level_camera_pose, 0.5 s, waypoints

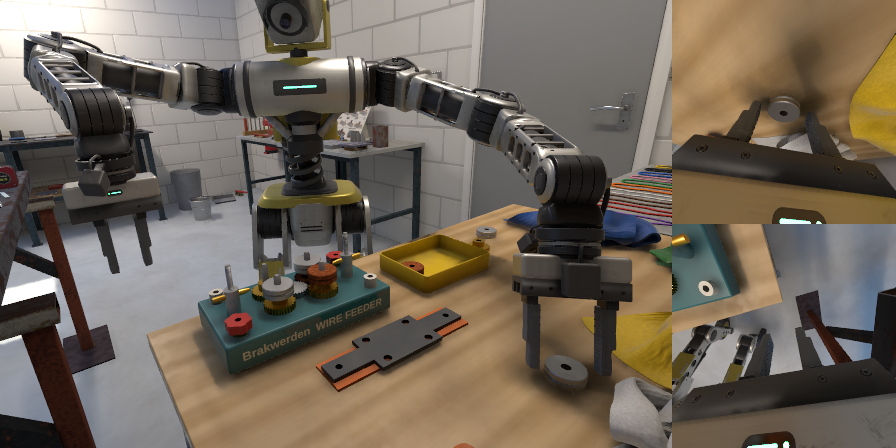R -313 216 507, 0 100 0, -84 0 -55, 33. L 255 302 362, -8 93 -37, 98 0 -21, 62. Base. Camera 327, -1 32 95, 100 5 0
R422554377500600500416500445033 L564576341492593463598500479062 B500500500

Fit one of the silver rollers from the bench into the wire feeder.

L564578341492593463598500479062
